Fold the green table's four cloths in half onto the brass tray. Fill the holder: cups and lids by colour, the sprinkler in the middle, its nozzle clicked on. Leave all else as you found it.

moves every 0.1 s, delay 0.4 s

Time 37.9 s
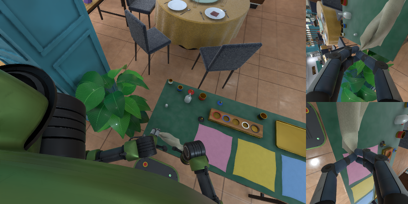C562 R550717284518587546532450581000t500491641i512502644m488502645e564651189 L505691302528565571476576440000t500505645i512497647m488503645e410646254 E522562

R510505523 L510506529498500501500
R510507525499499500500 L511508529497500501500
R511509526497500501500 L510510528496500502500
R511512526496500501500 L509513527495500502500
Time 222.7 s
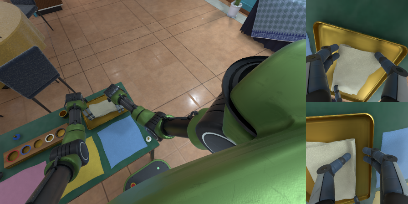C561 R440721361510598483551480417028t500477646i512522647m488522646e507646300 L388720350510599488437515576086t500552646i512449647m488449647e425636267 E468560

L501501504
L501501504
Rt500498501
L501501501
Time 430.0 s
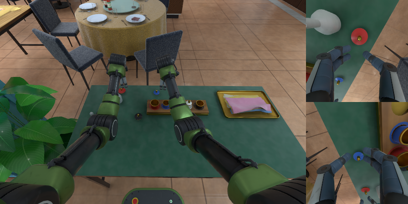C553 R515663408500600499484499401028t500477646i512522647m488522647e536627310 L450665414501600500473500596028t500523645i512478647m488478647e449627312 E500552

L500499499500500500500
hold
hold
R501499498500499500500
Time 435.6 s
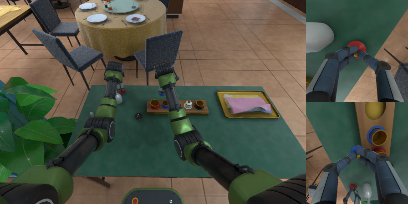C553 R515658390500600501490501401000t500490645i512506645m488509647e537638299 L444676414500600500471500596001t500510645i512493646m488492646e447629310 E500552

R506499485
hold
hold
hold
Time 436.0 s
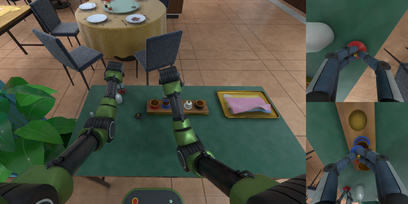C553 R519658379500600501490501401000t500490645i512507646m488509647e540645290 L444676414500600500471500596001t500510645i512493646m488492646e447629311 E500552

hold
R500500499499500501500
R500501500496500501500
R500503501495500501500
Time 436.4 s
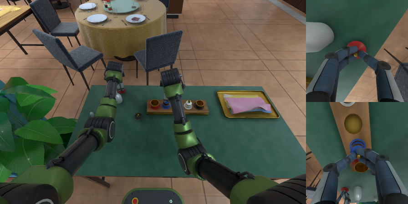C553 R520658376500600501490501401000t500490645i512507646m488509647e541647288 L444676414500600500471500596001t500510645i512493646m488492646e447629311 E500552

R499504501494500501500
R499504500
R500504500497500501500
R500503500
R500503499
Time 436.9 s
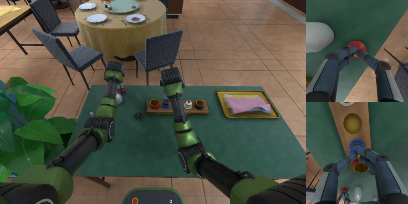C553 R520658376500600497490497401000t500490645i512507646m488509647e541646289 L444676414500600500471500596001t500510645i512493646m488492646e447629311 E500552

R500503499
R500504499
R501503499
R501503499
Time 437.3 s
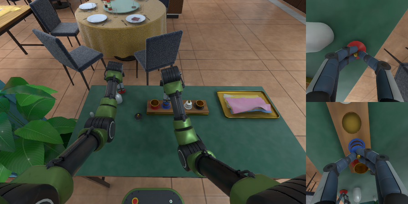C553 R520660377499600493490493401000t500490645i512507646m488509647e541645291 L444676414500600500471500596001t500510645i512493646m488492646e447629311 E500552

R501502499
R500502499
R500502499
R500503499
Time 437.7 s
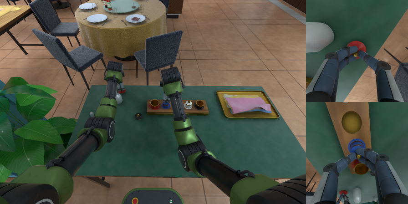C553 R520661377499600493490493401000t500490645i512507646m488509647e541645290 L444676414500600500471500596001t500510645i512493646m488492646e447629311 E500552

hold
hold
R500499499
hold
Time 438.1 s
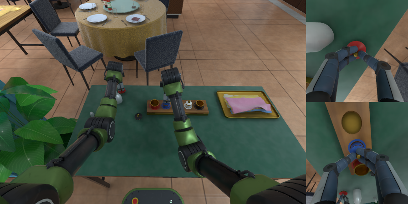C553 R520662377499600493490493401000t500490645i512507646m488509647e541645290 L444676414500600500471500596001t500510645i512493646m488492646e447629311 E500552

hold
hold
hold
hold
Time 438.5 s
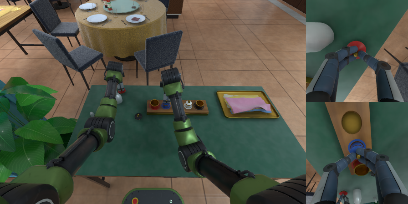C553 R520662377498600493490493401000t500490645i512506646m488509646e541645290 L444676414500600500471500596001t500510645i512493646m488492646e447629311 E500552

Rm500495498
Rt500500499i500502500m500500499
Rt500492500i500510501m500507500
Rt500488501i500514501m500511500
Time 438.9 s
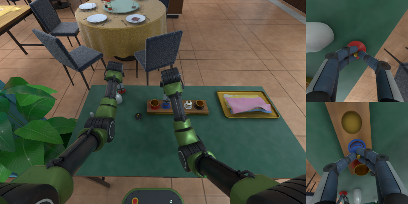C553 R520662377499600493490493401000t500490645i512507646m488509646e541645290 L444676414500600500471500596001t500510645i512493646m488492646e447629311 E500552

Rt500488501i500514501m500511500
Rt500493500i500508500m500507500
Rt500498500i500503500
hold
hold
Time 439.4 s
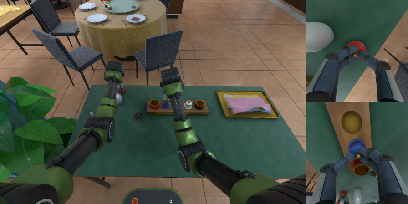C553 R520662377499600493490493401017t500482645i512516647m488516646e541645290 L444676414500600500471500596001t500510645i512493646m488492646e447629311 E500552

hold
R500492499 L500494499
R499484498500499500500 L500487499
R494479496501497500500 L497477499500499500500
R487481493502494500500 L494471499500498500500
R476487488502493500500 L488471499500497500500
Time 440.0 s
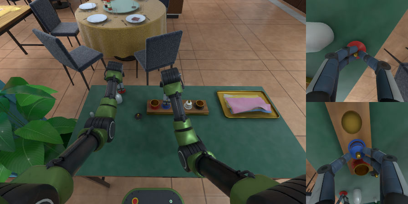C553 R520662377499600493490493401026t500478645i512521647m488521646e541645290 L444676414500600500471500596001t500510645i512493646m488492646e447629311 E500552

R467493484502492500500 L484477499500497500500
R460498482502492500500 L481483499500497500500
R458499482503493500500 L481487499500497500500
R458501482503493500500 L481488499500497501500
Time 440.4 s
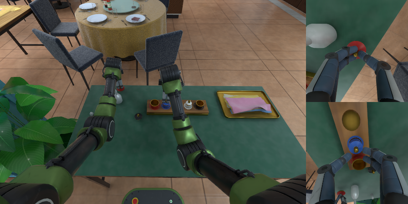C553 R518657376499600494493494400026t500478645i512521647m488521646e540644291 L443671414500600500470500595001t500510645i512493646m488492646e447628311 E500552

R459501482502492500500 L483488499500497501500
R459504483502491500500 L484489499500497501500
R459508484501490500500 L485490498500497500500
R460513485501490500500 L486491498500497500500
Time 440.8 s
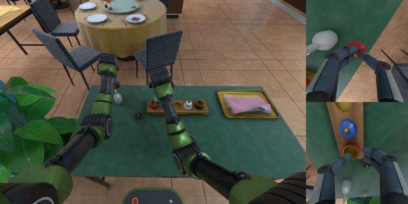C553 R504655370500600497503497400026t500478645i512521647m488521646e536645288 L437664414501600500466500594001t500510645i512493646m488492646e444627312 E500552

R462517486501490500500 L488492498
R468522488501490501500 L491493498500498500500
R475524490501491501500 L494494498
R484522492501493501500
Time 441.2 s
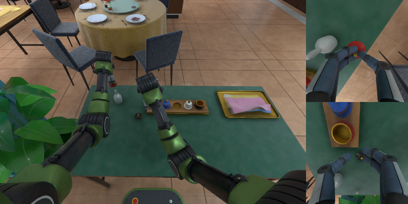C553 R490657365500600499513499401026t500478645i512521647m488521646e531646285 L431660414500600500463500593001t500510645i512493646m488492646e442626313 E500552

R491516495500495501500 L499497499
R496510497
hold
hold
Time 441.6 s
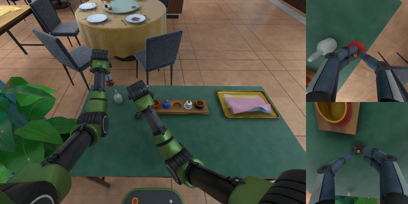C553 R480664361500600500524500403026t500478645i512521647m488521646e528647281 L428659413500600500461500592001t500510645i512493646m488492646e441625314 E500552

hold
hold
hold
hold
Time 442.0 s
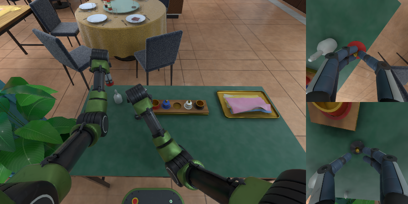C553 R478668360500600499527499404026t500478645i512521647m488521646e529648279 L428658413500600500461500592001t500510645i512493646m488492646e440625314 E500552

L502498499
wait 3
R501503499t500503500i500497500m500497500
R501507499t500503499i500498499m500498499
R501512499501500500500t500502500i500497500m500498500
R501514499t500502500
R501515499t500505499i500496499m500497500
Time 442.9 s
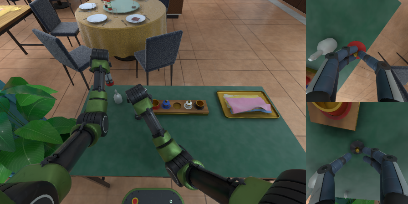C553 R478668360500600499527500404026t500478645i512521647m488521646e529648279 L428658414500600500461500592001t500510645i512493646m488492646e441625314 E500552

R501513500t500501500i500499500m500500501
R501511500500499499500t500499500m500499500
R501508500t500497501
hold
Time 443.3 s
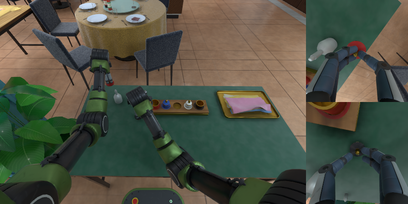C553 R478672360500600500527500404020t500481645i512518647m488519646e529649278 L428658414500600500461500592001t500510645i512493646m488492646e441625314 E500552

hold
hold
hold
Rt500505500i500495500m500496500
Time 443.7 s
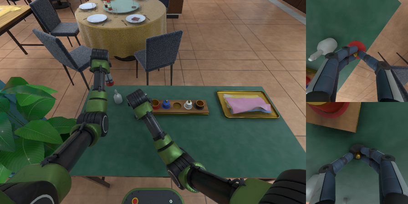C553 R478676360501600500528500404019t500481645i512517646m488518646e530649277 L428658414500600500461500592001t500510645i512493646m488492646e441625314 E500552

R500500499
Rt500505500m500496500
Rt500505500i500495500m500496500
Rt500505500i500495500m500496500
Rt500505500i500495500m500496500
Rt500501500i500495500m500496500
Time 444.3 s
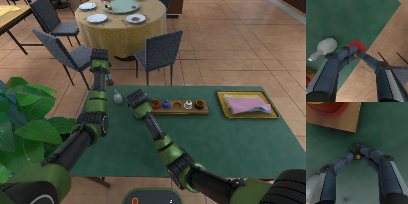C553 R478676360501600500528500404014t500484646i512515647m488516646e530649277 L428658414500600500461500592001t500510645i512493646m488492646e441625314 E500552

Ri500495500m500496500
R501500499t500503499i500499500m500499500
Rt500507497i500498498m500498499
Rt500511496i500496498m500496498
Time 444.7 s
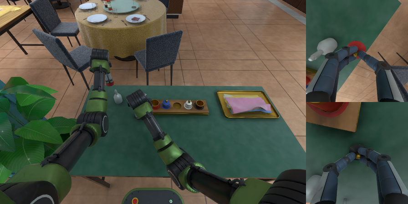C553 R478676360501600500528500404005t500489646i512510647m488512646e530649277 L428658414500600500461500592001t500510645i512493646m488492646e441625314 E500552

Ri500495498
Rt500508497m500494498
Rm500493497
Rt500507497i500496498m500494498
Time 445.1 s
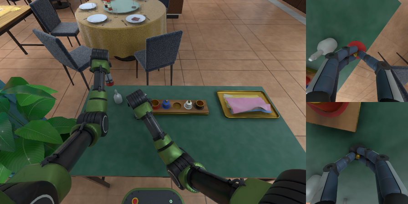C553 R478676360501600500528500404004t500489646i512508647m488510647e530649277 L428658414500600500461500592001t500510645i512493646m488492646e441625314 E500552

hold
hold
hold
hold
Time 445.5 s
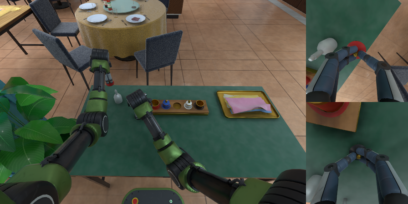C553 R478676361501600500528500404001t500491645i512507646m488511647e530649277 L428658414500600500461500592001t500510645i512493646m488492646e441625314 E500552

hold
R501491499
R503482498500501500500 L501499499
R509471497501505501500t500506497i500498499m500495498 L503499499
R518468496501509501500t500504498i500499500m500496498 L505498499501501500500
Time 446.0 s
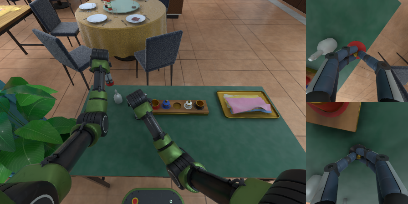C553 R478676361501600500528500404000t500491645i512506645m488511646e530649277 L428658414500600500461500592001t500510645i512493646m488492646e441625314 E500552

R531471494500511500500 L509498498501502500500
R541478492500511500500 L512497498
R547485491500511500500t500505498 L515498498500502500500
R549489490500511500500i500498499m500495498 L517498499500502500500
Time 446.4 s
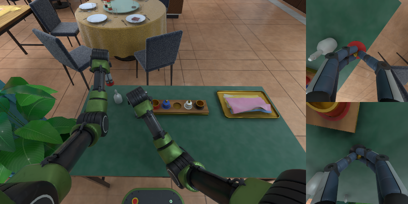C553 R479670360500600500525500403000t500492645i512506645m488511647e530649278 L428658414500600500461500592001t500510645i512493646m488492646e441625314 E500552

R550492490499512500500t500506498i500497499m500494498 L519498498500503500500
R550493491499512500500t500506497 L522498498500503500500
R551494493499512500500 L526498497499504500500
R551495494499512500500t500506498 L530497497499505500500
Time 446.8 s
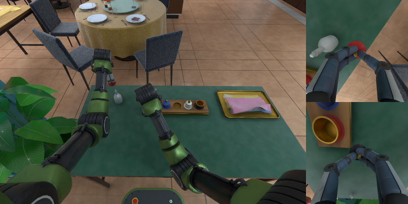C553 R492663358500600501513501401000t500492645i512506646m488511646e533650277 L432658413500600500463500593001t500510645i512493646m488492646e442626313 E500552

R551496496499513500500t500504499i500499500m500496499 L534497497499505500500
R551497497499513499500 L536497496500505500500
R551497499499513499500 L540498495500505500500
R551497500500512499500i500498499m500495498 L541498494500505500500
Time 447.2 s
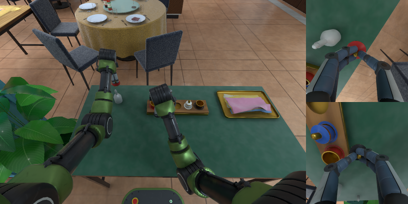C553 R509661355499600500499500400000t500492645i512506646m488511646e540653273 L439658413500600500467500594001t500510645i512493646m488492646e445626313 E500552

R551497501500512500500 L544498494499505500500
R550497503499513500500 L545498492499505500500
R550496505499512500500 L545499489499506500500
R550496508499511500500 L544499484499506499500
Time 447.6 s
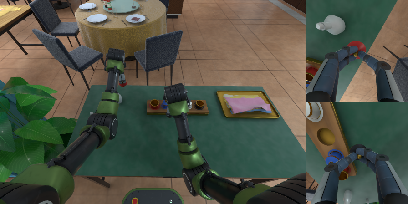C553 R526660355499600499484499401000t500492645i512506646m488512647e545655272 L452657412500600499472501596001t500510645i512493646m488492646e450626313 E500552

R548496511499509500500 L543499478499507499500
R546496514498508500500 L541499473499506499500
R542496516498508500500 L540500468499506500500
R539496517499508500500 L538500466499506500500
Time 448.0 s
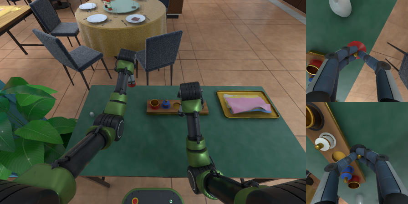C553 R543659357498600498470498405000t500492645i512506646m488512647e550655272 L466657410500600498479502598001t500510645i512493646m488492646e456627312 E500552

R534497518499507500500 L537500465499506500500
R528497519499506500500 L536499464499506500500
R523498521499505500500 L535499463499506500500
R519499521500504500500 L533500462499506500500
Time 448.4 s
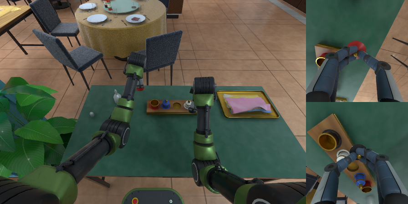C553 R558658362497600496460496408000t500492645i512506646m488512647e554653277 L481657401500600498486502599001t500510645i512493646m488492646e462631307 E500552

R516499520500503500500 L530501463499505500500
R512500517 L526501465499504500500
R507499514500502499500 L519501472499503500500
R504500509 L513500480499502500500
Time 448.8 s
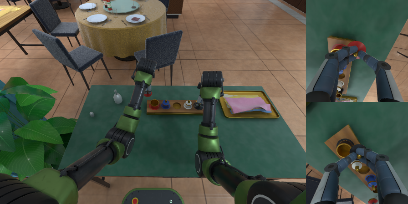C553 R568658369497600495454494411000t500492645i512506646m488512647e557650284 L493657389500600497493503600001t500510645i512493646m488492646e466636300 E500552

R501499505 L507500488
hold
R499499500501500500500
L499499499
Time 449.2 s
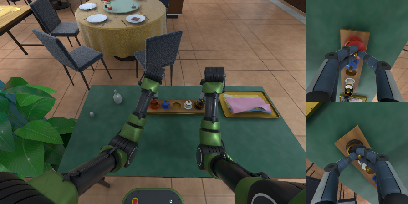C553 R572658375497600495452494413000t500492645i512506646m488512647e559647289 L501657378499600496498504600001t500510645i512493646m488492646e469640293 E500552

hold
hold
hold
hold
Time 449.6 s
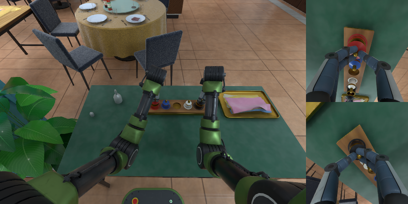C553 R572658376497600495451494413000t500492645i512506646m488512647e559647290 L503658376499600496498504600001t500510645i512493646m488492646e470641292 E500552

R498499499 L498499499
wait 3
L499500500
R500500500499500501500 L499501500500500501500
R500501501499500502500 L499502500
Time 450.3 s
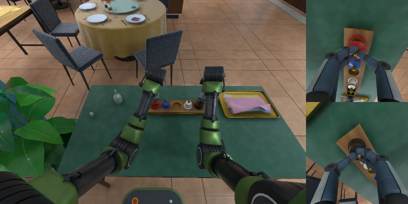C553 R572658376497600495451495413000t500492645i512506646m488512647e559647290 L502658376499600496498504600001t500510645i512493646m488492646e470641292 E500552

R500501501 L499502499
R500501501500500502500 L499503499
R500501500500500501500 L499503499
R499502500 L499504499
R499503499 L499503499
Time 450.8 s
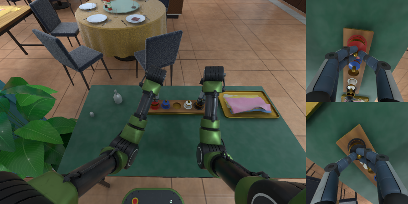C553 R572658376496600495451493413000t500492645i512506646m488512647e559647290 L502658377498600495498505600001t500510645i512493646m488492646e470641292 E500552

R499503499 L499504499
R499503499 L499503499
R499503499 L499503499
R499503499 L499503499
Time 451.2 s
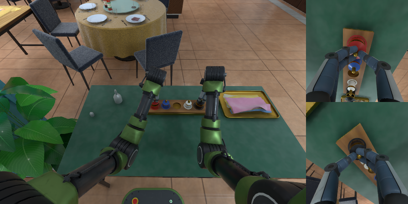C553 R572659376494600494451492413000t500492645i512506646m488512647e560646290 L502659377498600495498504600001t500510645i512493646m488492646e470641292 E500552

R499502499 L499503499
R499502499 L499502499
L499502499
R500502499 L499502499
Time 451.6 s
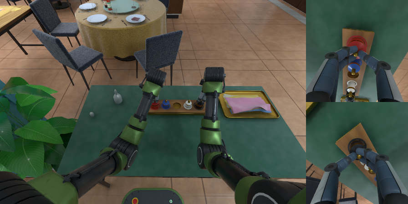C553 R572661377494600494451492413000t500492645i512506646m488512647e560647290 L502661377498600495498505600001t500510645i512493646m488492646e470642291 E500552

L499502499
R500501499
hold
hold
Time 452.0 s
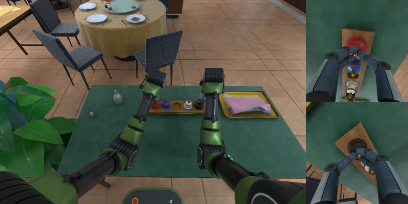C553 R572662377494600494451492413000t500492645i512506646m488512647e560647289 L502662377498600495498505600001t500510645i512493646m488492646e469642291 E500552

Rt500503499i500499500m500496499 Lt500495498i500502499m500503499
R499500499t500496500i500506501m500502500 L499501499t500502499i500495500m500496500
Rt500488500i500513501m500508500 Lt500511500i500487500m500488500
Rt500486500i500515501m500510500 Lt500514501i500485501m500486501
R499499499i500515501m500510500 Lt500512501i500485501m500486501
R499498499500500500500i500510500m500506500 Li500492501m500490501
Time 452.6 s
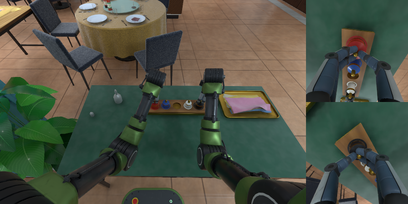C553 R572662377494600494451492413000t500492645i512506646m488511647e560647290 L502662377498600496498504600001t500510645i512493646m488492646e469642291 E500552

Ri500503500m500502500 Lt500502500i500497500m500497500
hold
L500499499i500501500m500502500
Ri500499500
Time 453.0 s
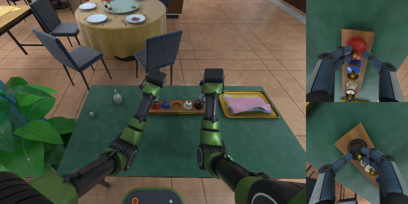C553 R572662376494600494451492413023t500479645i512519647m488520647e560647289 L502662377498600495498505600026t500522646i512479647m488479646e469642291 E500552

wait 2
R500490499 L499490499t500504500i500496500m500496500
R500480498 L497480499t500512500i500488500m500487500
R504473494501502499500 L489472502501498500500t500519500i500481500m500481500
R508473489501504498500 L479470505502496500500m500484500
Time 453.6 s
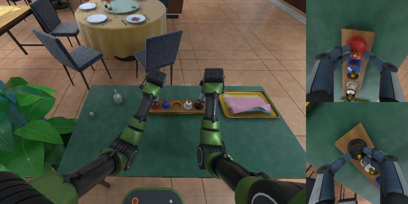C553 R572662377494600494451492413028t500477645i512522646m488522647e560647289 L502662377498600495498505600030t500524646i512477647m488477647e469642291 E500552

R513478483501505498500 L466475509502495499500
R517485478501505498500 L457483511502495499500
R519492475501505498500 L451491512502496499500
R521495474501505498500 L450494512502496500500
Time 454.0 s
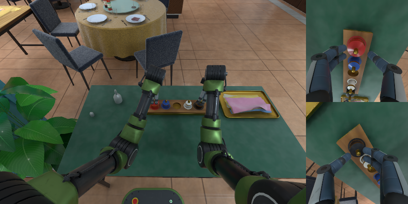C553 R573656376495600495451493413028t500477645i512522646m488522647e560646291 L500656377498600496497504600057t500538646i512464647m488464647e470641292 E500552

R520496474501504498500 L449496512502495500500
R521496473501504498500 L449497513502494500500
R520496473501505499500 L449499513501494500500
R520496473501505499500 L449500512501494500500
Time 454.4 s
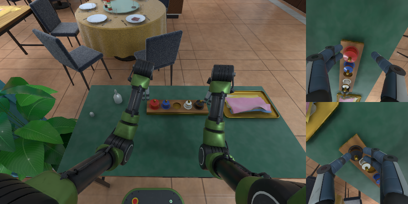C553 R579651369497600496445495416028t500477645i512522646m488522647e562647289 L487651381500600498492502600069t500544646i512458647m488458647e465640295 E500552

R519497473501505499500 L448500512500494500500
R519497472501505499500 L448501512500494500500
R519498470501505499500 L449502512500493500500
R520498469501505499500 L451506510500493500500
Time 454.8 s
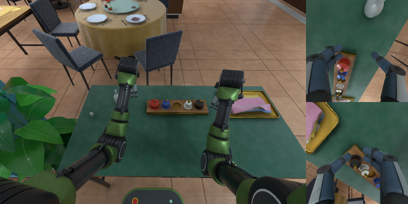C553 R586650360498600498441497419028t500477645i512522646m488522647e564650283 L469650386500600500485500599069t500544646i512458647m488458647e458641297 E500552

R517499472500504499500 L460515506501494500500
R513499478500504499500 L470524502
R509499485 L482525500501498501500
R505499491 L489520499
